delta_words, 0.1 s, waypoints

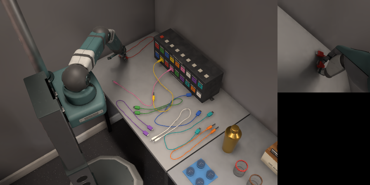R -182 1482 1487, 27 96 4, -14 0 99, 6, tips 15 32 124, 16 63 125, 7 44 65. Base. Camera 1497, -5 78 62, 100 6 0

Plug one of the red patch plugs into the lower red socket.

R left 1 up 16 near 1 ccw 1 close 6t503516495i502485495m500500499 B500500500
